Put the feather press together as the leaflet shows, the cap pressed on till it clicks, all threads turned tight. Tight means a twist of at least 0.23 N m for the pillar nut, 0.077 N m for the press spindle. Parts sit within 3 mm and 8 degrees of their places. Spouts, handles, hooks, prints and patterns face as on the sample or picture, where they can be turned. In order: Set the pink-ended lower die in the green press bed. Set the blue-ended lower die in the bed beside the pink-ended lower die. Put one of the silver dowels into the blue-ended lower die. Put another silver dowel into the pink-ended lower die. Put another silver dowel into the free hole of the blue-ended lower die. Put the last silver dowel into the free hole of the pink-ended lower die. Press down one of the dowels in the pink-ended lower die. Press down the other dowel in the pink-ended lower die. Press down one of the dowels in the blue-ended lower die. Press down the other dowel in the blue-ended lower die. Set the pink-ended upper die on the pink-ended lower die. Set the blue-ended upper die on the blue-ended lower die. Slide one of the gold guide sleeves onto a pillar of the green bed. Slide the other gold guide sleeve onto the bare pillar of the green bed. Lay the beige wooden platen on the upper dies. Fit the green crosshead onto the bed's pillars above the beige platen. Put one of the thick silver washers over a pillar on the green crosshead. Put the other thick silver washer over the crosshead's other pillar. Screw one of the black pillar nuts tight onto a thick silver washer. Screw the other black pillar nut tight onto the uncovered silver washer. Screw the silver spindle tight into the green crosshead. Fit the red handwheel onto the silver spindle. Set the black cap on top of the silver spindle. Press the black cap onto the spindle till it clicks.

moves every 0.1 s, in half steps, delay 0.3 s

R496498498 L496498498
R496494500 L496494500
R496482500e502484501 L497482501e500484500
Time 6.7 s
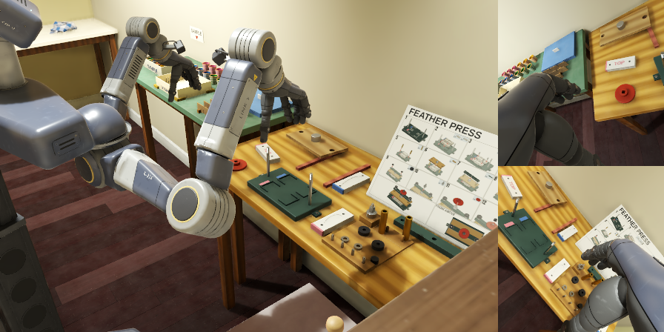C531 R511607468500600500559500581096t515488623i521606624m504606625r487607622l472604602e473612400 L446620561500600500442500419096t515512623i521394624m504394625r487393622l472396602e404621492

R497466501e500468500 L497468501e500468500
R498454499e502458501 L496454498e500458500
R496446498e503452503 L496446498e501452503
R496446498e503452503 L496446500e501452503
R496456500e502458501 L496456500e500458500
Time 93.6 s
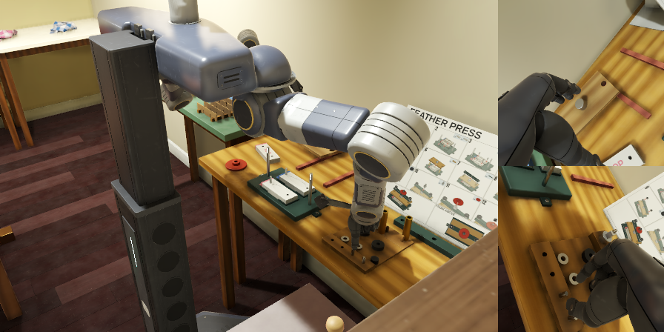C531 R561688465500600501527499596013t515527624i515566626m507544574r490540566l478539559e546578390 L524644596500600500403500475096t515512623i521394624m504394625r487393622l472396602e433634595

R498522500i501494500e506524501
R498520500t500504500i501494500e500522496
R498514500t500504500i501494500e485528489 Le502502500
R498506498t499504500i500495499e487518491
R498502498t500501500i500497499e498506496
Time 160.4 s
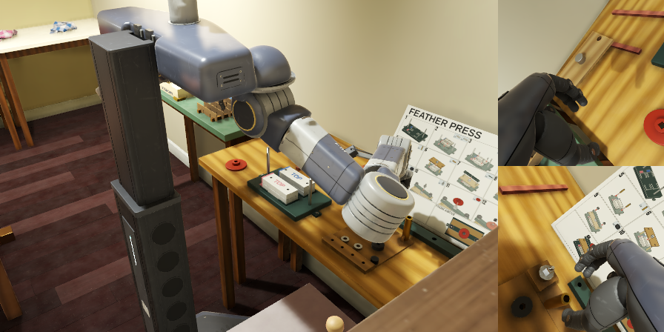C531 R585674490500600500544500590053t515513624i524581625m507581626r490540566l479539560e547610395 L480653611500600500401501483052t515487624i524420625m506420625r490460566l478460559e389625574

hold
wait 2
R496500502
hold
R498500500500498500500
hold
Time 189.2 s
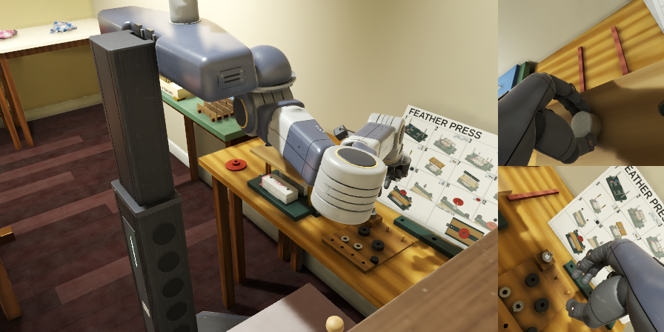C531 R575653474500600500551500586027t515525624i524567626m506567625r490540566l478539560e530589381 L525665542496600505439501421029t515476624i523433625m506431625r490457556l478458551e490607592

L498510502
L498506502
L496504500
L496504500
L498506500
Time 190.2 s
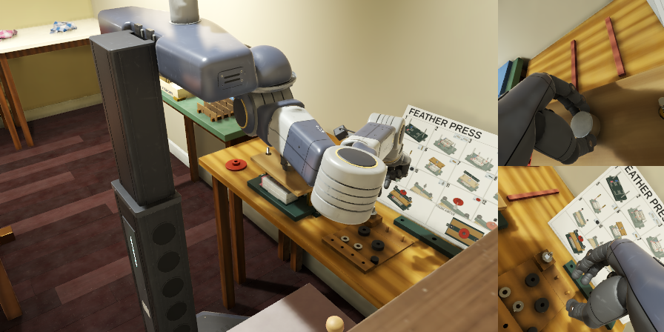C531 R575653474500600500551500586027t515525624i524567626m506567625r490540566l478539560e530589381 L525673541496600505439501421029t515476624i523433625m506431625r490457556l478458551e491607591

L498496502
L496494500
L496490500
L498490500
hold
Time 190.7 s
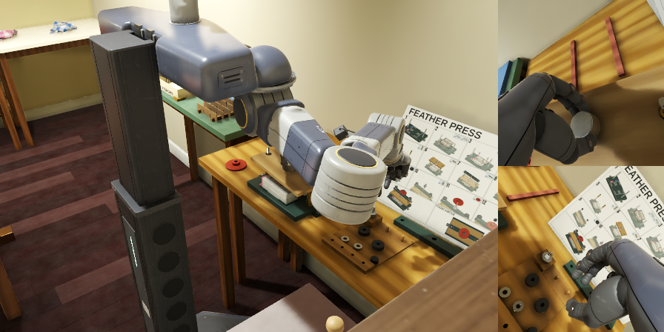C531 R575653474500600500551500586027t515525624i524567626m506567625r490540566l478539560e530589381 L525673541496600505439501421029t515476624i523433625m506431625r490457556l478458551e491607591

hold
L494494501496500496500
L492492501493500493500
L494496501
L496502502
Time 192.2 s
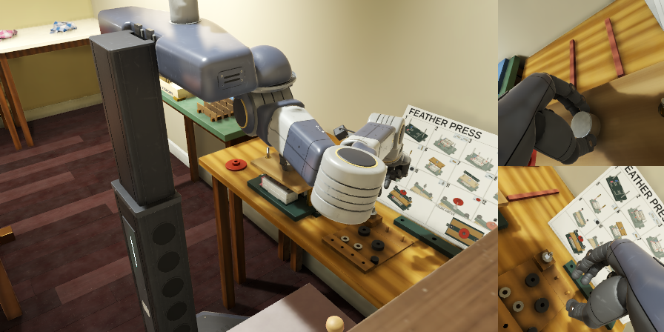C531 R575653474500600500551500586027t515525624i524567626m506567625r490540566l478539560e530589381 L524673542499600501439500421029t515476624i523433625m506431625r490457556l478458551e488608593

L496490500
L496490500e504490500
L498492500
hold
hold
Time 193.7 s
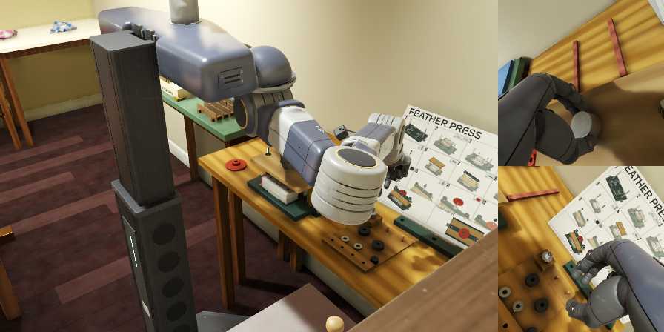C531 R575653474500600500551500586027t515525624i524567626m506567625r490540566l478539560e530589381 L525672541497600505440502420029t515476624i523433625m506431625r490457556l478458551e491607591

hold
hold
L496514502502498500500
L496528500
L498532500
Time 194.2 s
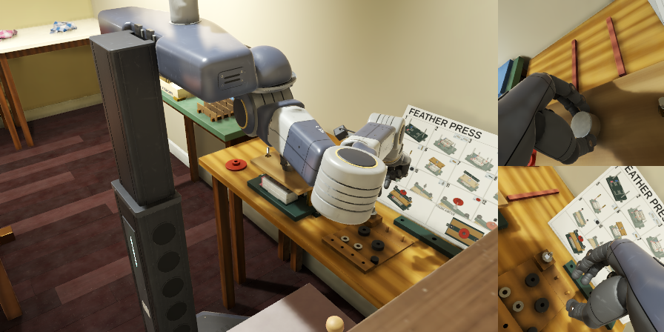C531 R575653474500600500551500586027t515525624i524567626m506567625r490540566l478539560e530589381 L525673541497600505440502420029t515476624i523433625m506431625r490457556l478458551e491608591

L498526500e503506494
L498518500
L498508500
hold
hold
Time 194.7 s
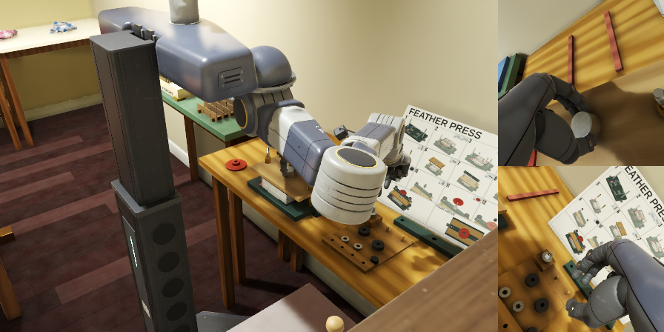C531 R575653474500600500551500586027t515525624i524567626m506567625r490540566l478539560e530589381 L524680541496600506440502420029t515476624i523433625m506431625r490457556l478458551e491611589

Le488520501
Le468552501
Le452572500
L496500502e446576493
Le445576485
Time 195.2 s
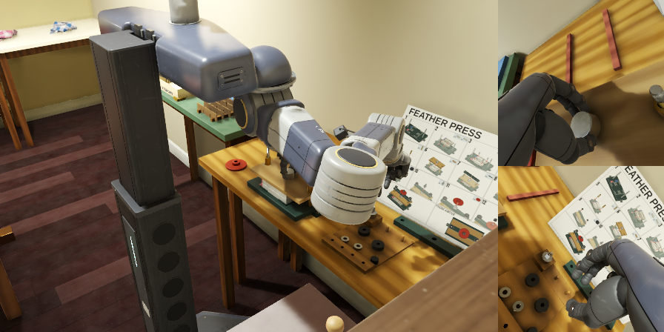C531 R575653474500600500551500586027t515525624i524567626m506567625r490540566l478539560e530589381 L525681541496600505440502420029t515476624i523433625m506431625r490457556l478458551e488616590

Le446572479
Le446568471
L498500500e447566465
Le447562459
Le448558455
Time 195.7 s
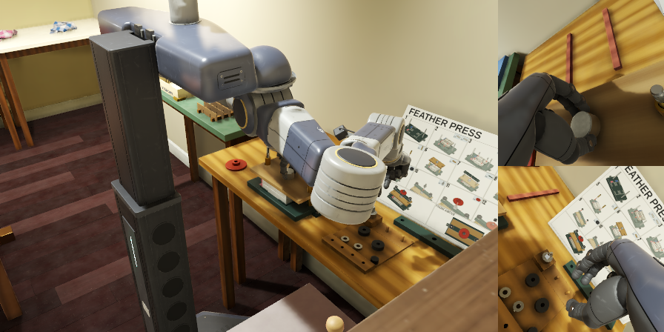C531 R575653474500600500551500586027t515525624i524567626m506567625r490540566l478539560e530589381 L524681541496600505440502420029t515476624i523433625m506431625r490457556l478458551e473636585

Le448554449
Le449548443
Le451544439
L498500500502500498500e454540436
Le456536430
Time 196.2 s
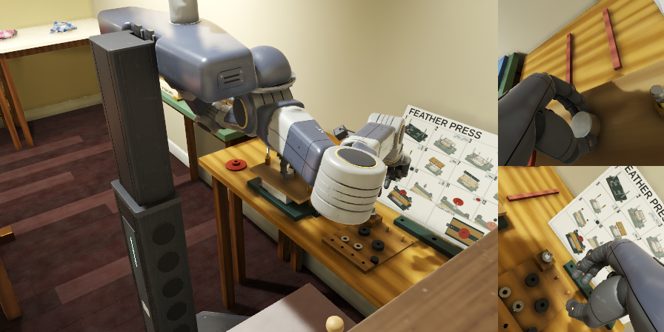C531 R575653474500600500551500586027t515525624i524567626m506567625r490540566l478539560e530589381 L524681541496600505440502420029t515476624i523433625m506431625r490457556l478458551e462649576

Le458530428
R498500500t500497500i500504500m500504500 Lt501479494i499510497m500511496e464522433
R512512501500504500500t500490500i500511500m500511500 Lt500492498i500504499m500504498
R532528505500508500500 Lt500501500i500499500m500499500e491504485
R552542507500514500500 Lt500502500i500498500m500498500
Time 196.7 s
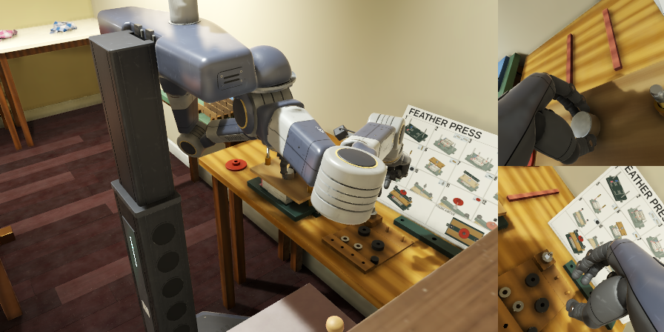C531 R575653474500600500551500586027t515525624i524568626m506568625r490540566l478539560e530589381 L524681541496600506440502420029t515476624i523433625m506431625r490457556l478458551e447660554

R564552506500518500500 L498496502t500503500i499497500m500497500
R570558506500522500500 L498480502t500503500i500496500m500496500
R572560506500524500500 L499462506t500505500i500493500m500495500r500500503l500501501
R572558506498524498500 L509456529498506500500r500502506l500502505
R572556506498522498500e537542537 L519458556498512500500r500501504l500501504
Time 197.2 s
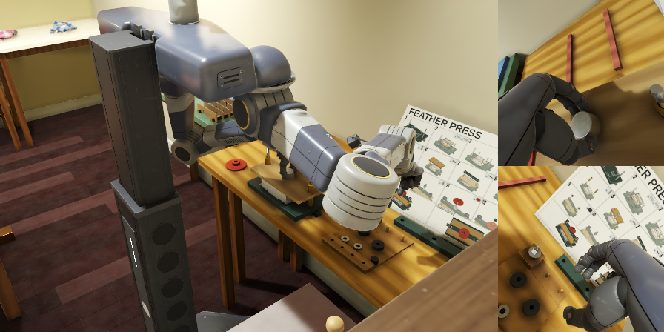C531 R588664475499600500561500580048t514516624i524578626m506578626r490540566l478539560e539598386 L524681541496600506440503420035t515479624i523430625m506428625r490457556l478458551e448661553

R572556508500522498500e535540539 L521462580498518498500r500502505l501501506
R570556508500522498500e532542541 L518466596498520498500r500501504
R562550505500518498500 L507470603498522498500r500502503l501501504
R550542504500514498500 L497470602498522498500r500500502l500500502e471490532
R532532503500510498500 L485470601500524498500t500499500r500500502
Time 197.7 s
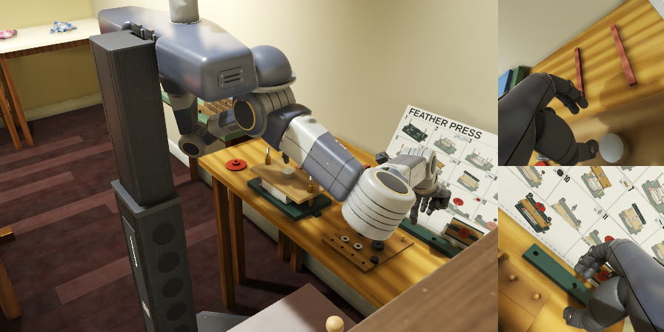C531 R606678476499600500575501566048t514516624i524578626m506578626r490540566l478539560e547608394 L528671552497600505434502425045t515483624i524424625m506424625r490458561l478460555e450659559

R514526501 L475472600500524500500
R502514500 L461474597498524500500
L452474592498526500500
L440476585498526498500e456488518
L431478578498524498500e452486518
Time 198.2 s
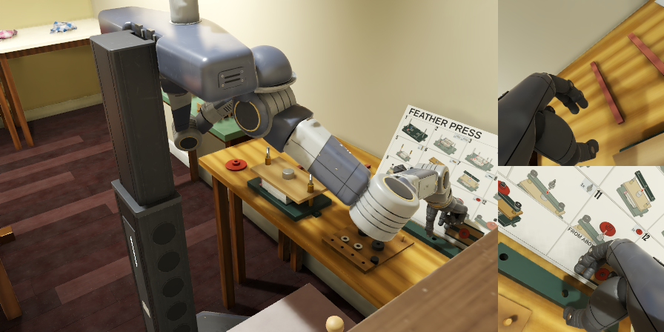C531 R618691477499600500582500557048t514516624i524578626m506578626r490540566l478539560e552616402 L526662583499600504418501443045t515483624i524424625m506423625r490459566l479461559e440656568

L420480569498524500500e455486510
L412480560498524502500
L407482548498524502500
L402484535498522500500
L406488524498520500500
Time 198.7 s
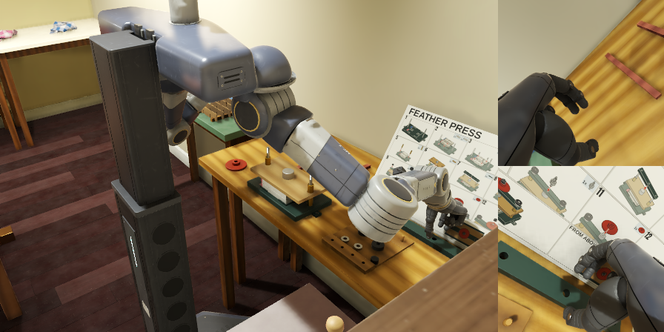C531 R618691477500600500582500557048t514516624i524578626m506578626r490540566l478539560e552616402 L508656604500600502407501463044t515483624i524424625m506423625r490459566l479461559e428653571

L413492512498516500500
L431496504498512502500
L452500498498508502500
L474500498500504502500
L492500499500502500500
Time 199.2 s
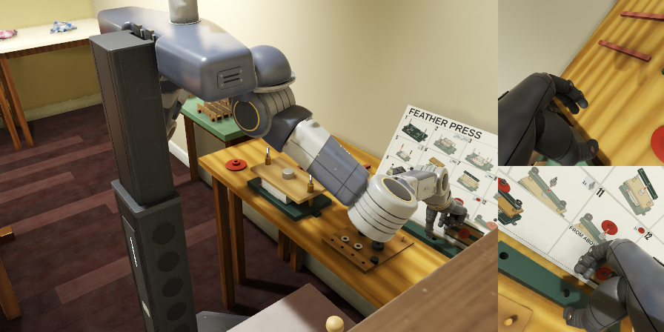C531 R618691477500600500582500557048t514516624i524578626m506578626r490540566l478539560e552616402 L484653612501600500402501480044t515483624i524424625m506423625r490459566l479461559e419652567

hold
hold
R498514500t501504500i500496500m500496500
R500530500500502500500t501505500i500494500m500495500
R500534500t500505500m500495500
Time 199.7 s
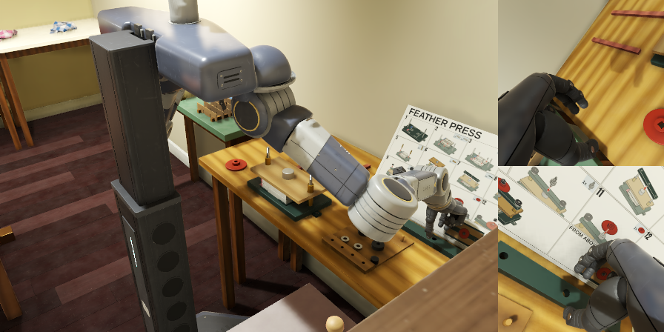C531 R618691477500600500582500557048t514516624i524578626m506578626r490540566l478539560e552616402 L480653612500600500401500484044t515483624i524424625m506423625r490459566l479461559e418652566

R498528500t500504500i500494500m500495500
R498520500t500504500i500494500m500495500
R498514500i500494500m500495500
Rt500504500i500494500m500495500
R498502500t500499500i500498500m500499500
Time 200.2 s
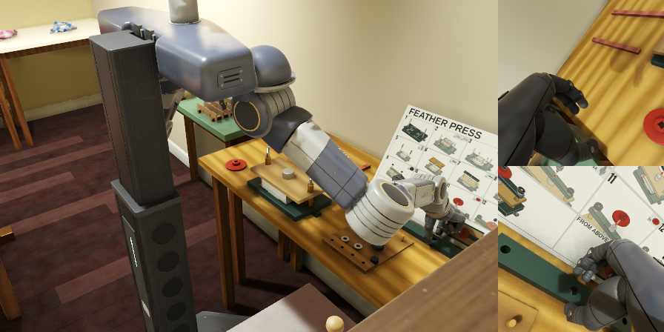C531 R618697477500600500582500557037t515521624i524572626m506573625r490540566l478539560e551620404 L480653612500600500401500484044t515483624i524424625m506423625r490459566l479461559e418652566

R498502498t501510498i499494498m500495498r500500499l501500499
Rt502522494i498490496m500491496r500500497l501500497
Rt503530491i498486496m499488495
Rt503528491i498486496r500500497l501500497
Rt503528491i498485496m499488496r500500497l501500497
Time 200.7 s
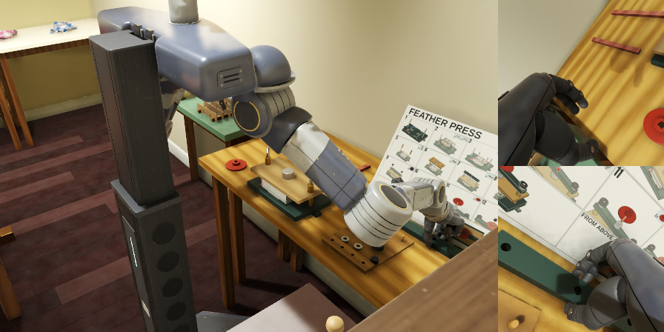C531 R618699478500600500582500557030t515523624i524567625m506567625r490540566l479539559e551621405 L480653612500600500401500484044t515483624i524424625m506423625r490459566l479461559e418652566

hold
R498498502r500500497l500500498
R491482511r500501497l500500498e504492498
R482466524e504490498
R464452547r500501498l500501498e502500502
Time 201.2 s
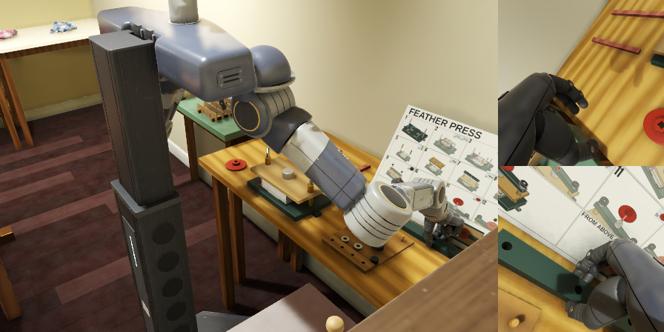C531 R618699478500600500582500557028t515524624i524567625m506567625r490540561l479539555e551621405 L480653611500600500401500484044t515483624i524424625m506423625r490459566l479461559e418652566

R442448563e501510508
R427450572m500487495r500501498e503516514
R426454570e506516521
R424458568t502527491l500501499e508518527
R422460565r499501499e511520531 L498500498
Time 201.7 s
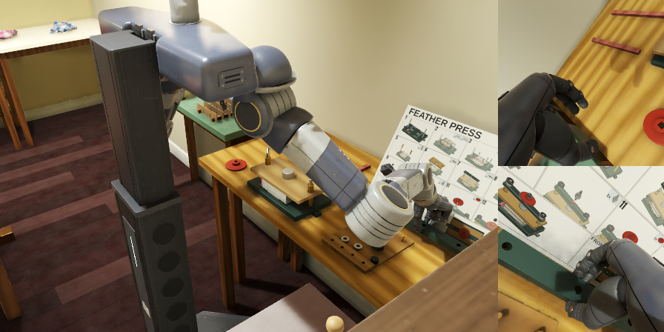C531 R609690489500600500582500557028t515524624i524567626m506567625r490541558l479540552e551622406 L480653611500600500401500484044t515483624i524424625m506423625r490459566l479461559e418652566

R418462563e515520537
R416462561e518518542
R416462559e520516550
R415462557e521516558
R413464556e522518566
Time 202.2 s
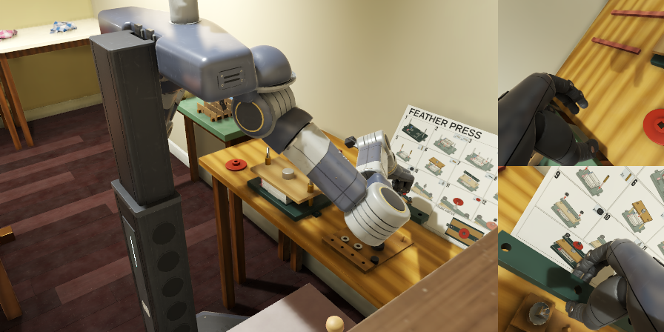C531 R588680507500600500583500556028t515524624i524567626m506567625r490542556l478541551e554628415 L480653611500600500401500484044t515483624i524424625m506423625r490459566l479461559e418652566

R413466554e522518574
R411466552e519516582
R409468550e514514592
R407468548e509512597
R407470548e503508603
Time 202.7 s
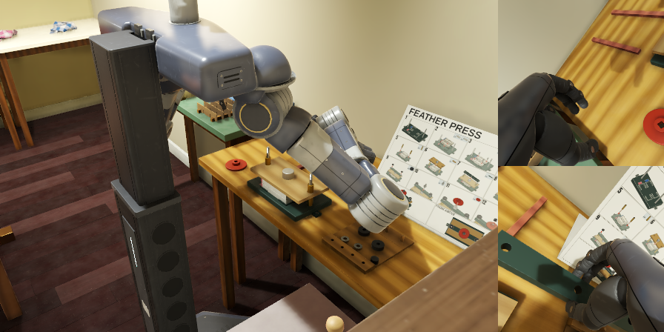C531 R565671523500600500583500556028t515524624i524567626m506567625r490542556l478541551e559633433 L480653611500600500401500484044t515483624i524424625m506423625r490459566l479461559e418652566

R406472546e495506606
R404476542e484506607
R410482536e477504596
R421490527e475502580
R444504515e480504548
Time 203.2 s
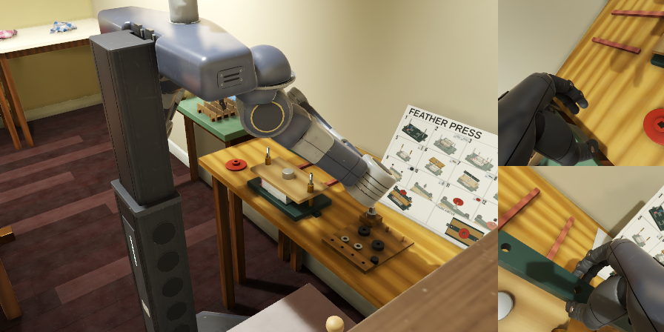C531 R539663536500600500583500556028t515524624i524567626m506567625r490542556l478541551e559635461 L479653612500600500401500484044t515483624i524424625m506423625r490459566l479461559e418652566

R469514505
R490510501
R498502498
hold
hold
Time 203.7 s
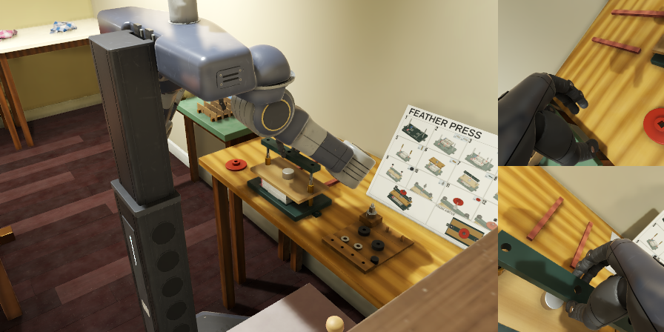C531 R524664542500600500583500556028t515524624i524567626m506567625r490542556l478541551e554637473 L479653612500600499401500484044t515483624i524424625m506423625r490459566l479461559e418652566

hold
hold
hold
R500496496
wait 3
R500498498
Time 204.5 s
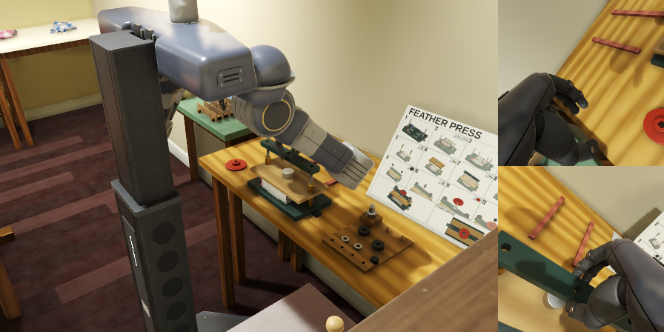C531 R524664542500600500582500557028t515524624i524567626m506567625r490542556l478541551e554637473 L479653612500600499401500484044t515483624i524424625m506423625r490459566l479461559e418652566

R500500498502502500500
hold
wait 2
R498500496500500502500
R498502496
R500502496t504528491r500501500
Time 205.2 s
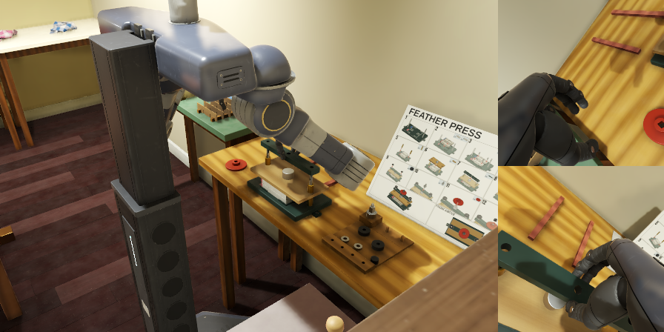C531 R524665542500600501583500556028t515524624i524567626m506567625r490542556l478541551e554637472 L479653612500600499401500484044t515483624i524424625m506423625r490459566l479461559e418652566

R500502498
R498502498
R498504498
R500504498
R500504498
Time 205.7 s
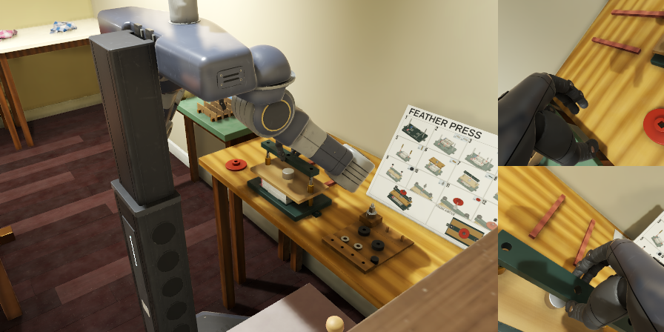C531 R524666542499600500583501556028t515524624i524567626m506567625r490543556l478541551e554638472 L479653612500600499401500484044t515483624i524424625m506423625r490459566l479461559e418652566

hold
hold
hold
R498510496
R500526496
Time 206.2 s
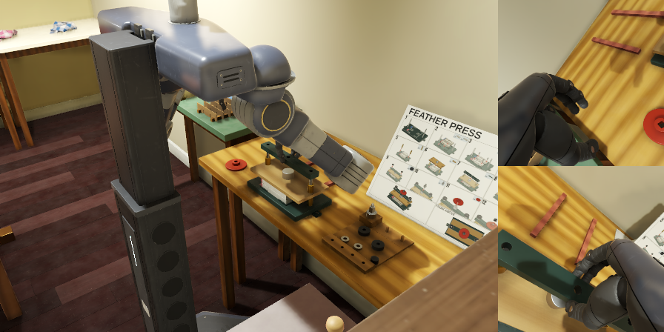C531 R524668542499600500583501556028t515524624i524567626m506567625r490543556l478541551e553638471 L479653612500600499401500484044t515483624i524424625m506423625r490459566l479461559e418652566

R500530496500498500500
R500524496e501502492
R498516498e502500496
R498508498e500500498
hold
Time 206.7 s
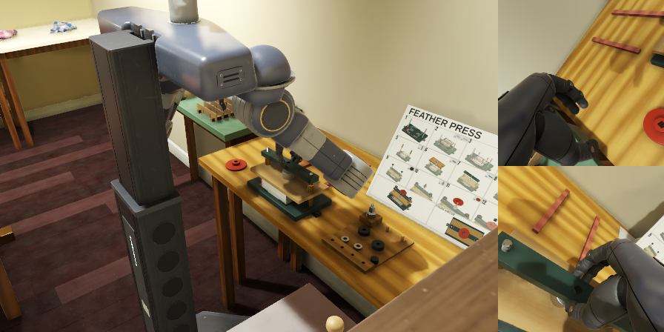C531 R524674542499600500582501557028t515524624i524567626m506567625r490543556l478541551e553640468 L479653612500600499401500484044t515483624i524424625m506423625r490459566l479461559e418653566

hold
hold
R500502496t501514497i499492498m500494498
Rt501500500i500499500m500499500
R500500498t500499500i500502500m500502500
Rt500498500i500503500m500503500
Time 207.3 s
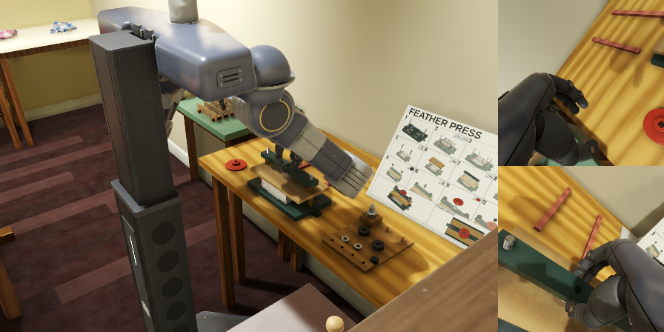C531 R524675542499600501582500557028t515524624i524567626m506567625r490543556l478541551e553640468 L479653612500600499401500484044t515483624i524424625m506423625r490459566l479461559e418652566

Rt500497500i500504500m500504500
Rt500495500i500507500m500506500r500499502l500499501
Rt500497500i500505500r500498504l501497503
R498498496r500499503l501498505
Rr500499506l501499503
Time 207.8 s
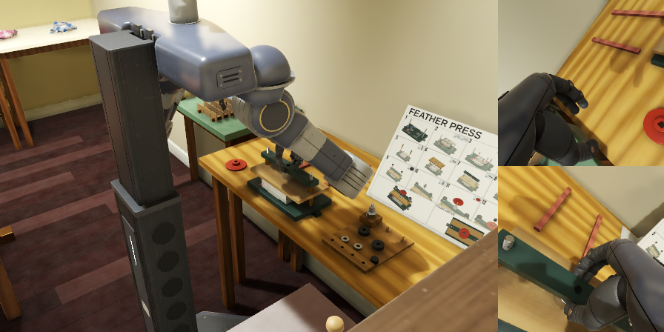C531 R524676542499600500582501557038t515519624i524572626m506572625r490543557l478541551e553640468 L479653612500600499401500484044t515483624i524424625m506423625r490459566l479461559e418653566

Rl500500502
Rt500501500r500499505l500500502
Rr500500502
R500488498r500500502l501500502
R500468498
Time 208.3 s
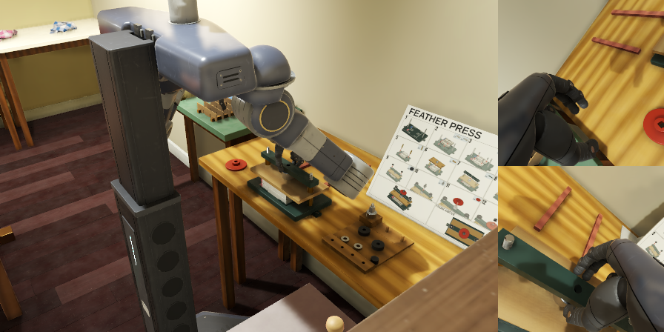C531 R524675542499600500582501557042t515518624i524575626m506575625r490540564l478539556e553640468 L479653612500600500401500484044t515483624i524424625m506423625r490459566l479461559e418652566

R498464498l501500502
R498480498
Rl500500501
hold
hold
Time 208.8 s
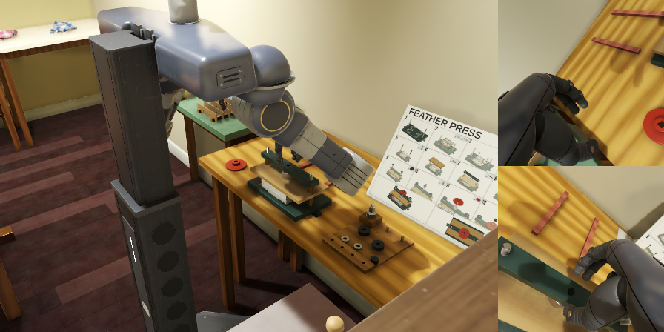C531 R524670542499600500582501557042t515519624i524575626m506575625r490540566l479539559e553639470 L479653612500600499401500484044t515483624i524424625m506423625r490459566l479461559e418652566

Rt500499500i500502500m500499500
Rt499493501i498509501m499491497
Rt499482501i495520501m499477480
Rt500474499i493523499m500471461
Rt501476498i494520497m501480456
hold
Ri498505498m501498490
Rm500500496
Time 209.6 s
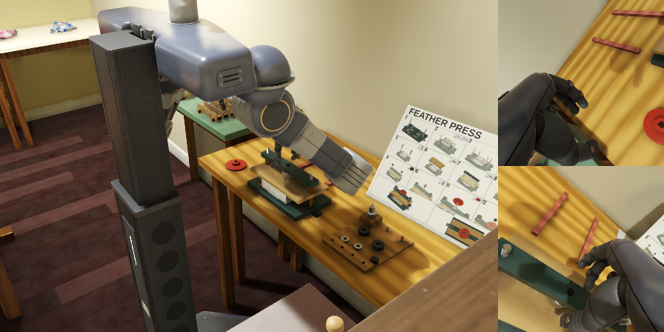C531 R524670542499600500582501557060t515498625i518597626m505547595r490540566l479539559e553639470 L479653612500600499401500484044t515483624i524424625m506423625r490459566l479461559e418652566

hold
Ri500503499
hold
hold
hold
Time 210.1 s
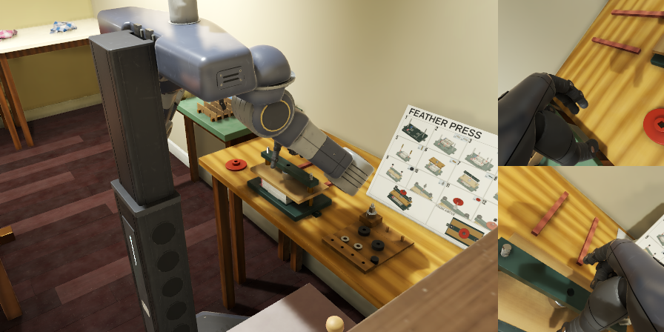C531 R524670542499600500582501557070t516488623i515601625m506544574r490540566l479539559e553639470 L479653612500600499401500484044t515483624i524424625m506423625r490459566l479461559e418652566

hold
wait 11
R519490486500482500500t500508502i500497501
R541482471500462498500t500516501i500488501e549468428
R556486455500446498500t500516499e566444385
R563498441500434500500t499512495i499489497e558430349
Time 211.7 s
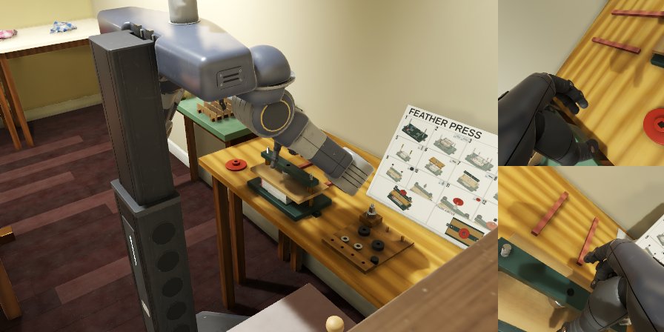C531 R526669541499600500579501561070t516489623i515603624m506544574r490540566l479539559e555638467 L479653612500600499401500484044t515483624i524424625m506423625r490459566l479461559e418652566

R567510428500430502500t499509489i499490488e534420326
R565516419500430502500t500511484i501487482e515400331
R562522415500432500500t501510487i502490486e505380358
R560524415500438500500i502491493
R551522424502454502500i500497499
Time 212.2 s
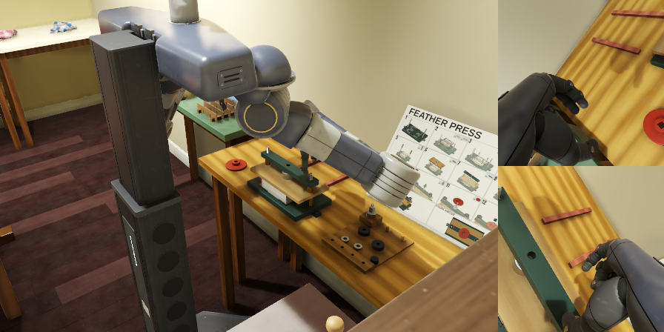C531 R542670525500600499531501595036t516512614i515581615m506544574r490540566l479539559e567618428 L480653611500600500401500484044t515483624i524424625m506423625r490459566l479461559e418652565

R542518437502468502500t500502499i500499499
R535520445500474500500t500507499i500495499m500500498r500500499l500501499
R538522439500478498500t500502500i500497500m500499500r500499500l500501500e477480462
R539528427500478498500t500506499i501492498m500500498r500500498l500501499e446548427 Le494496503
R534532417500480500500t500498500i500500501m500500501r500500501l500500501e431570422
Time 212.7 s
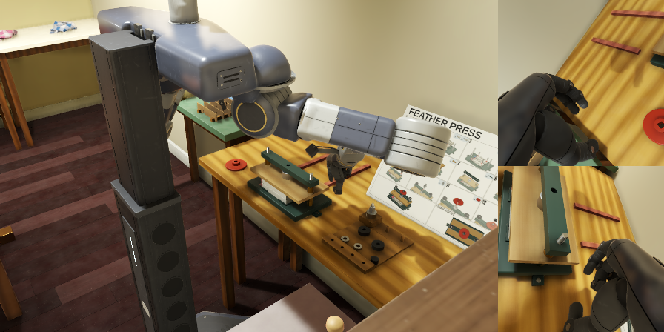C531 R555676505499600499491501600024t516520606i517573607m506544574r490540566l479539559e566589412 L480653611500600500401500484044t515483624i524424625m506423625r490459566l479461559e418652566

R530536408502484500500t501499501i500502501e428558433
R526540410500488500500r500500501e436540448
R519544419e447532463
R512542437l501500500e460526476
R503538462500498500500e477522490
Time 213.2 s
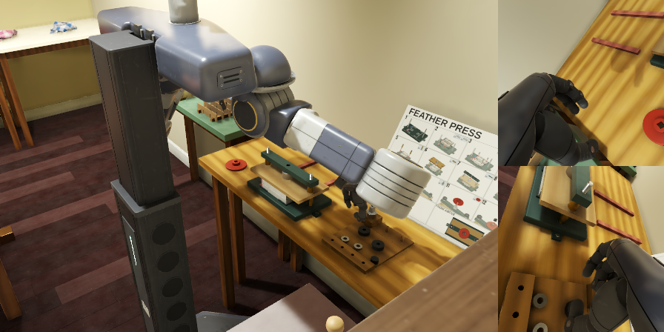C531 R565686483500600500476500597021t517521607i517571608m506544574r490540566l478539559e549601393 L480653611500600500401500484044t515483624i524424625m506423625r490459566l479461559e418652566

R499530484
R498514496
hold
hold
hold
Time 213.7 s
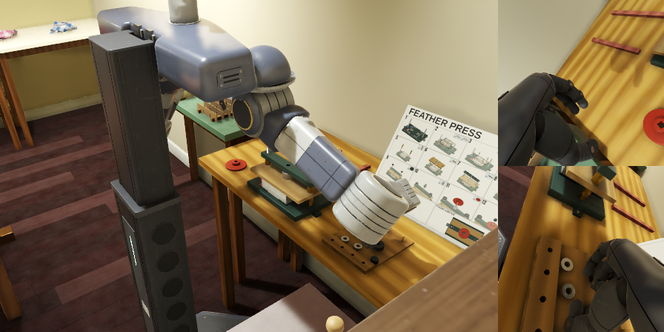C531 R566694474499600500475500597022t517521607i517572608m506544574r490540566l479539559e543607390 L480653611500600500401500484044t515483624i524424625m506423625r490459566l479461559e418652566

hold
hold
R498498502
hold
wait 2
R498516500t500506500i500495500
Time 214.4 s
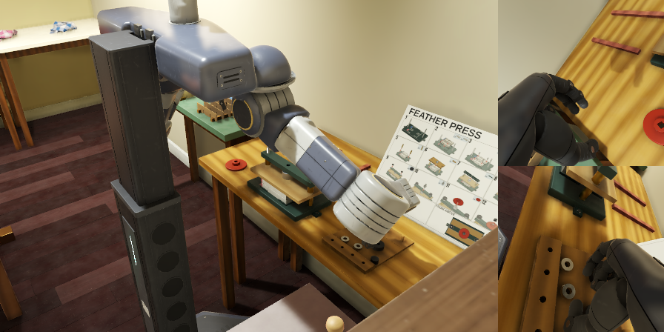C531 R566694474500600500475500597022t517521607i517572608m506544574r490540566l479539559e543607391 L480653611500600500401500484044t515483624i524424625m506423625r490459566l479461559e418652566

R500530500500500498500
R500534500i500495500
R498530498i501495500
R498524500i501495500
R498514500t501501500i501495500
R498506500t500503500i500495500
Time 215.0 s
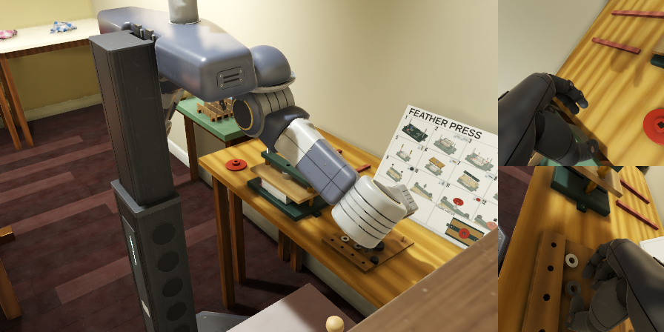C531 R567699474500600500475500597014t517527607i517567608m506544574r490540566l479539559e543611392 L480653611500600500401500484044t515483624i524424625m506423625r490459566l479461559e418652566

R498502498t500500499i500499499
Rt500502498i500498498m500500499r500500499
Rt500504498i501496498m500500497r500500497l500500497
Rt501506498i501495498
R500500500t500504499m500500497r500500497
